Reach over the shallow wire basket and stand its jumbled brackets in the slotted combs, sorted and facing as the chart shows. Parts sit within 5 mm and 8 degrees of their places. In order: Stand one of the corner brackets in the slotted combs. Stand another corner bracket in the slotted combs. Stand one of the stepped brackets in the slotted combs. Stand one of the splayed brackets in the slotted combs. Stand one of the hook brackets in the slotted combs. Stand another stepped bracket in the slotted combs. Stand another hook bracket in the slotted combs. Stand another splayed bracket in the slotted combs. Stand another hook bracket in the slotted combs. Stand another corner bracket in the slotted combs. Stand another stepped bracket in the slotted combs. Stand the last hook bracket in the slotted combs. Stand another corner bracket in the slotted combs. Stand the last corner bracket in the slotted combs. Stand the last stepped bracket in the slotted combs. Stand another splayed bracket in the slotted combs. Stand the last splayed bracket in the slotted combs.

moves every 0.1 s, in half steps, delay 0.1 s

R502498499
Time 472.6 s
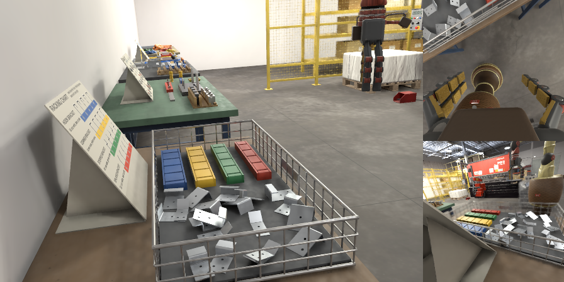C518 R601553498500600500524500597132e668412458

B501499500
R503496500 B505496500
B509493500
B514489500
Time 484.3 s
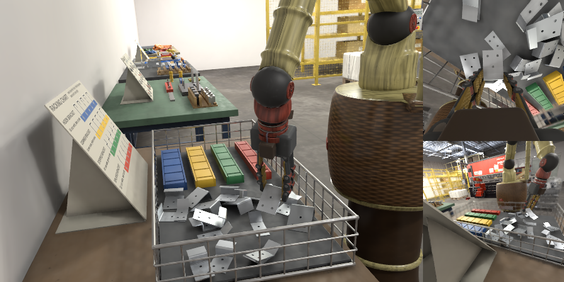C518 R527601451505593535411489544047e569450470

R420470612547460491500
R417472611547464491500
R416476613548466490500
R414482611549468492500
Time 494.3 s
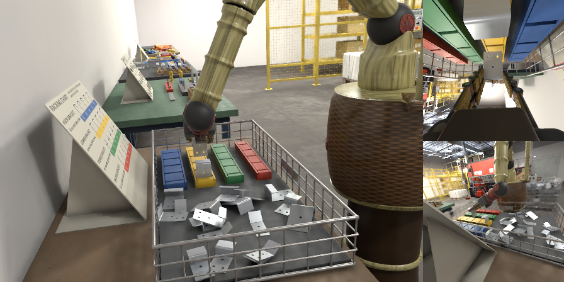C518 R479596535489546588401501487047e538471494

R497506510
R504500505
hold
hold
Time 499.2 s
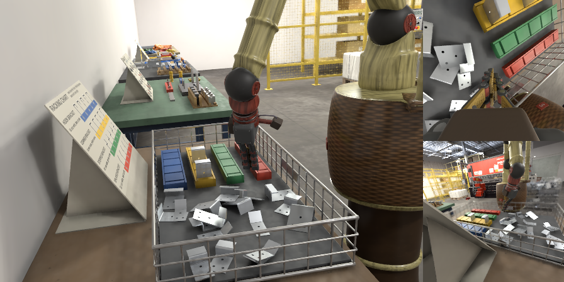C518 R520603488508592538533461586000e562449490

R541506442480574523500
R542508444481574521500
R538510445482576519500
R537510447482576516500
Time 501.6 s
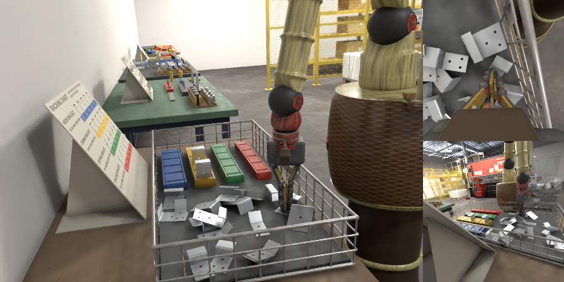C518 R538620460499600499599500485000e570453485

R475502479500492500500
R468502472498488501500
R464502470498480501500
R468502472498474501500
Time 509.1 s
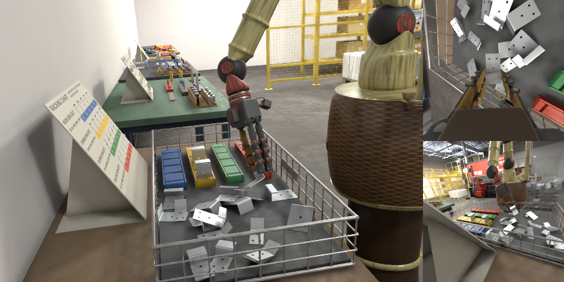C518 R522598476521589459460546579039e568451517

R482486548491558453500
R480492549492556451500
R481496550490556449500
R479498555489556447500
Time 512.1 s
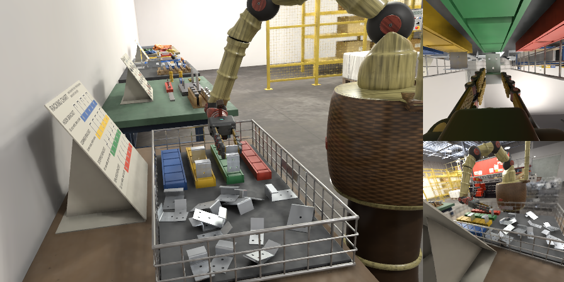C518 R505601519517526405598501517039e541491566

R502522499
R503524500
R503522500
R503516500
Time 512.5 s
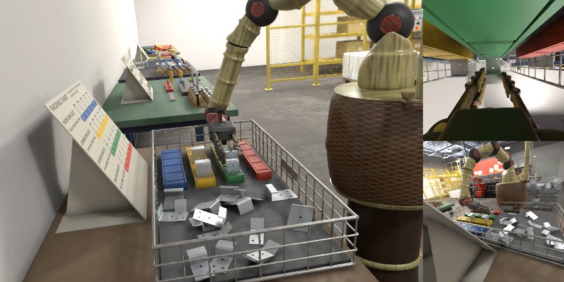C518 R505607518517526405598501518039e540496566

R503508500
hold
hold
R503498500502500499511
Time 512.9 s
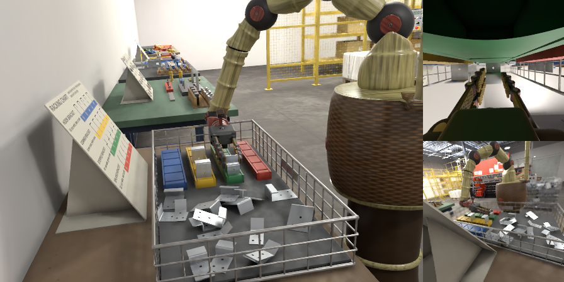C518 R505609518517526405598501517039e539498566

hold
hold
hold
R502496499
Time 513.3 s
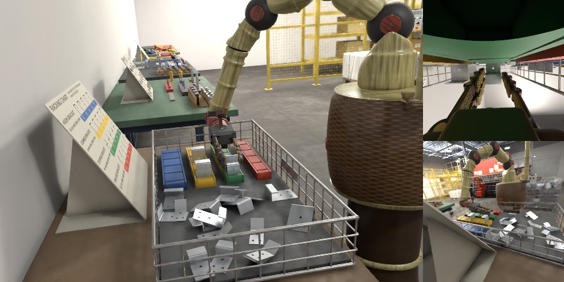C518 R505609518517526405598500517047e539498566

hold
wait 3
R501496502
R502496503
hold
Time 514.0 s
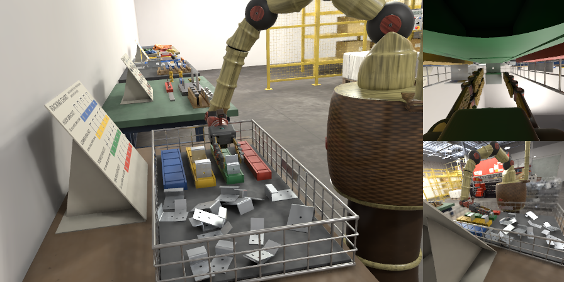C518 R505609518517526405598500517050e539498566

hold
hold
R502486499
R502474499
R496448495503500500500
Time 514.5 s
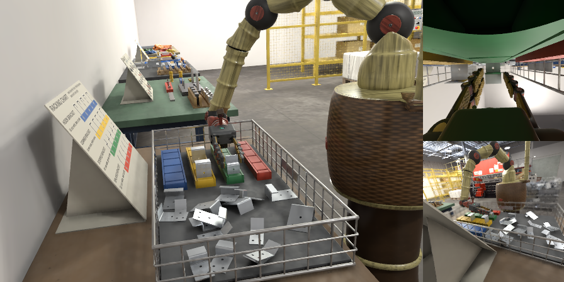C518 R505609519517526405598500517050e540497566

R489432483507500499497
R457444449522498498500e499432444
R430474415536498497500e489446415
R414500395540502499500
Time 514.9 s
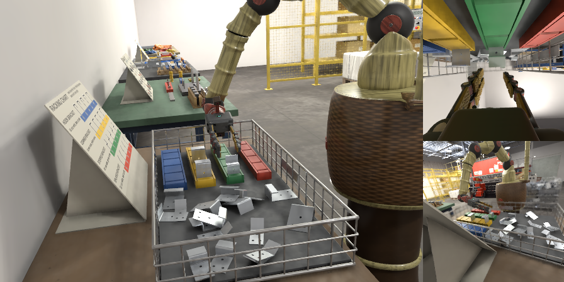C518 R501598514517533407598498517050e541484561

R412516391540506502500
R414522392537508504500
R417522395533512507500
R430520405527514509500
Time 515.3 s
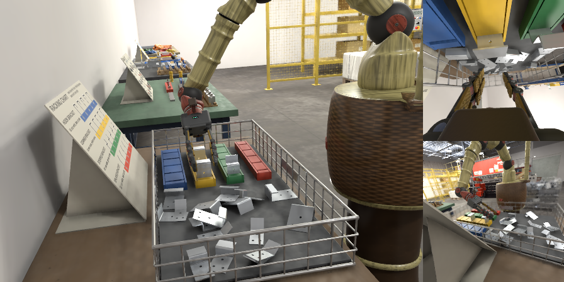C518 R482601491515558420599494514047e537477540

R443514418520512509500
R462508446513510507500
R479502471507506505500
R494500492502504503500
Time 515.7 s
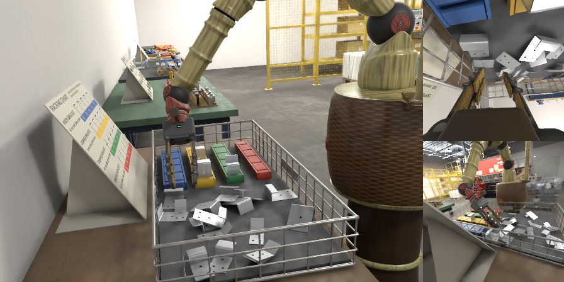C518 R470605473506571430600497506047e536476526

R500498500
hold
hold
R508496497502492506500
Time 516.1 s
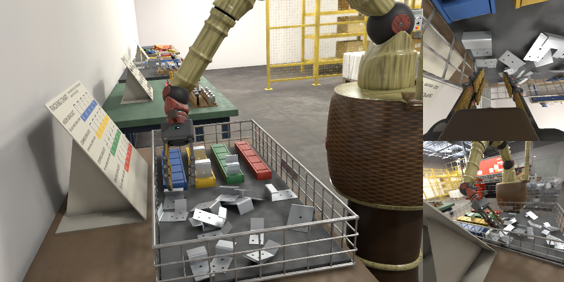C518 R469605472504572430600498504047e536476524

R515496490504484515500
R526496482507470525500
R539496475510456535500
R546494468512444541500
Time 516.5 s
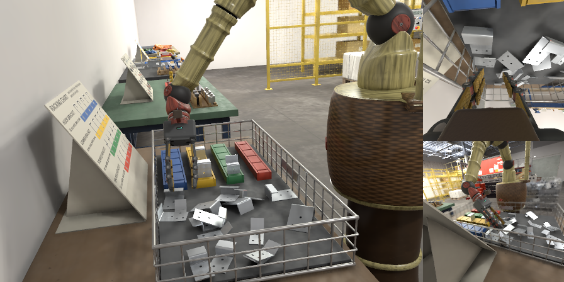C518 R471605470505574433598508516047e538474522

R549496469512438544500
R548496470512436544500
R548496470511436543500
R548494470511434543500
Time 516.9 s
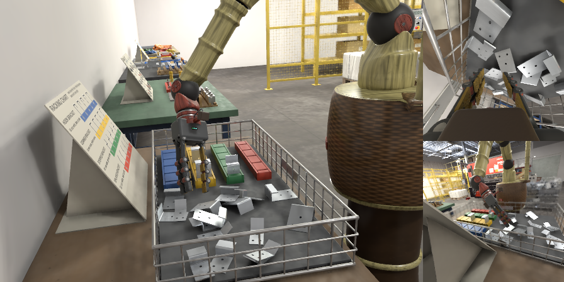C518 R481605463508582443575533557047e544468515

R549496472511432540500
R549496472510432538500
R547496473509432537500
R546494474509432537500
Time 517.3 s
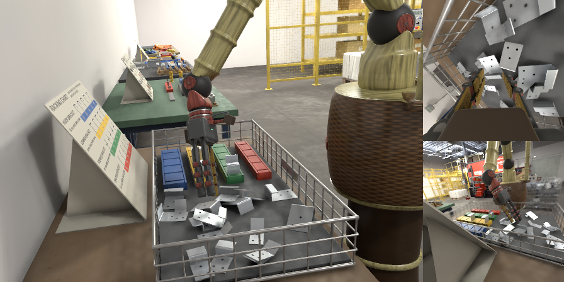C518 R491605456508588453526543586047e552463508

R547494476509430537500
R547496476509430534500
R544498475508430532500
R544500475508430532500
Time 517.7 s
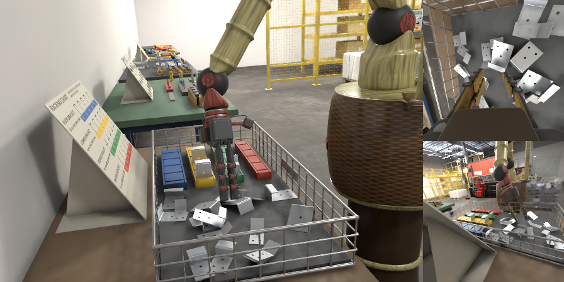C518 R500604451505593463469537587047e560459502

R545500477508428532500
R545498477509428531500
R544498478508430529500
R539500479508434527500
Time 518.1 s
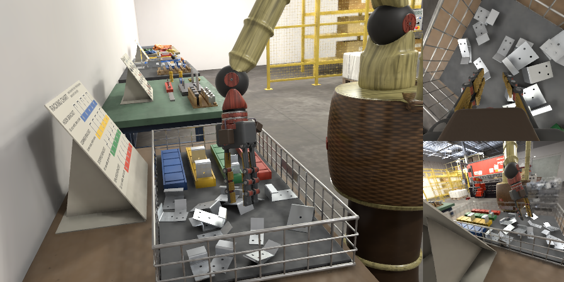C518 R509605445501596470421519559047e568457497

R536500481506440523500
R527498486504454518500
R518498494503472510500
R509498498501488504500
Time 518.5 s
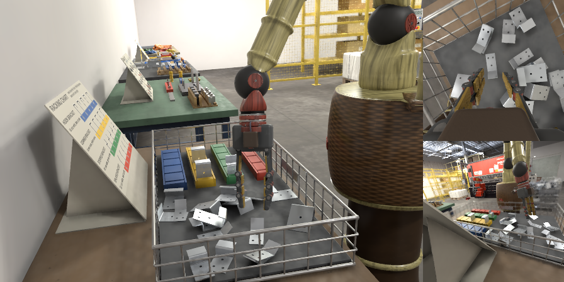C518 R517606441496597474402501520047e575456495

R504498499501496502500
R503496500500500500500
hold
hold
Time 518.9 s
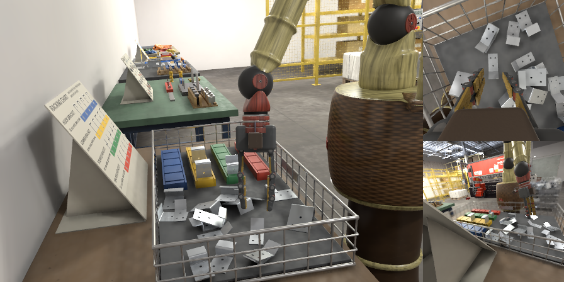C518 R517606440495597475401499514047e575456494

hold
hold
R501506502
R501518502
R502530503
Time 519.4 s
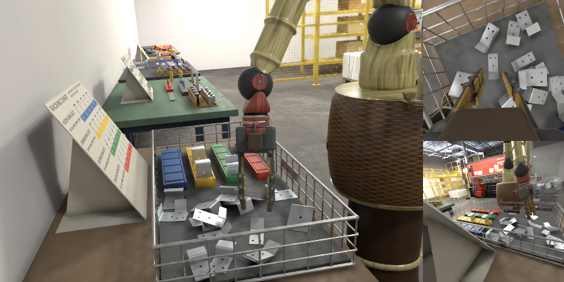C518 R517607440495597475401499515047e575457494

R501534502
R501532502
R504526502500500500460
R504516502500500500460
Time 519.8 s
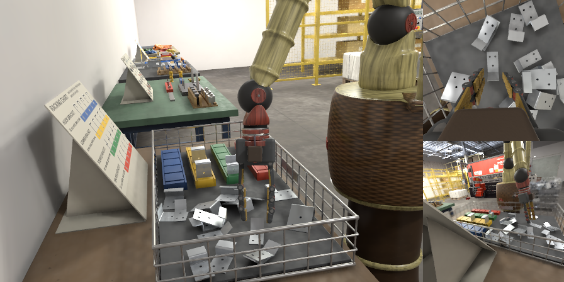C518 R517615441496597475401499515047e573462492

R501508502498500501460
R501502502
hold
R503496500501500502460
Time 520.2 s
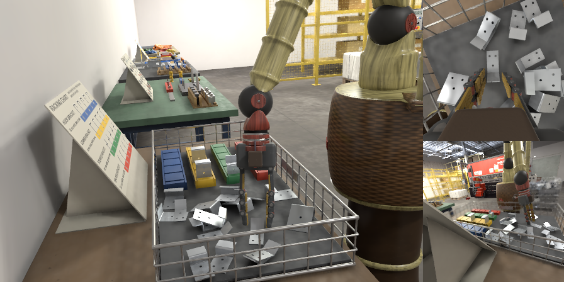C518 R517617441495597474401499515039e572464492

R503498500501500502464
R503498500500500500500
hold
hold
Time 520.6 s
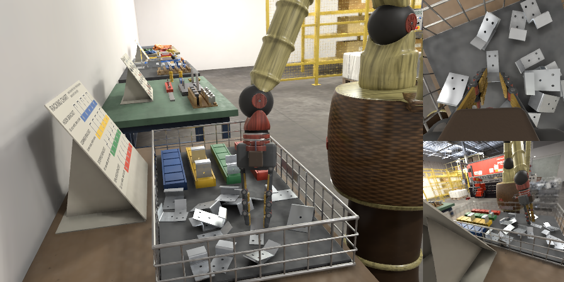C518 R517617440495597475401499515031e572464492

hold
R502490503
R502478506500502500500
R503452513501510494500e510478513
R505436526500520487500
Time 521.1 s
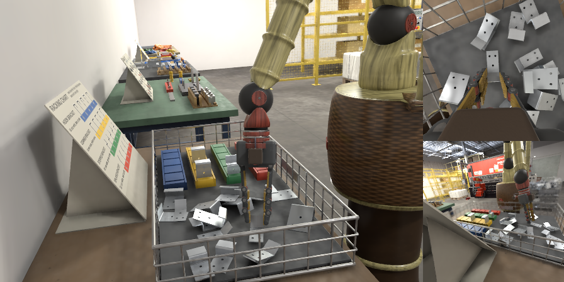C518 R517614441495597475401499516031e572463492

R507440551500538474500
R510458574500554462500
R510470581499562457500
R512474580498564456500
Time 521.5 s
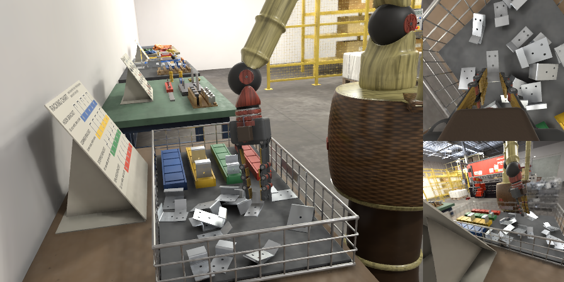C518 R519604453507596474413519545031e573455499

R515472577500564454500
R517472576500564454500
R517472573500562454500
R517476573498562453500
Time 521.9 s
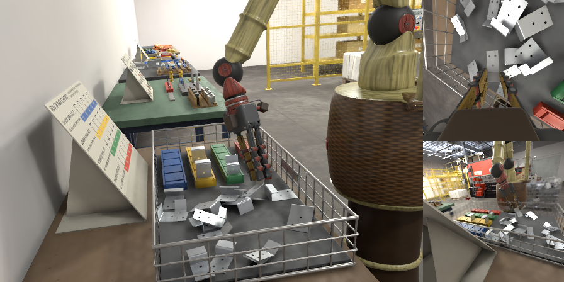C518 R521599469524591466453542578031e567453510

R516480572498562453500
R515486570496560452500
R516492569494558451500
R515496567494558451500
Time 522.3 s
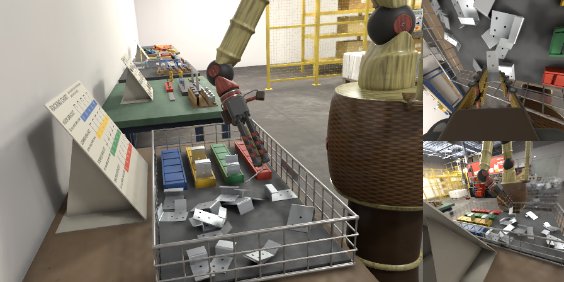C518 R524596484534579450507551586031e561454522

R515496567493558449500
R515496567490556449500
R512496570489554447500
R509496569487552449500
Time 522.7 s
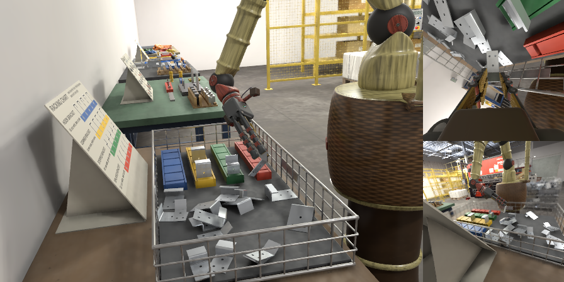C518 R526595498536562430559542569031e555460537

R510498571486552447500
R510500571483550447500
R510504571480544449500
R508508565480538455500
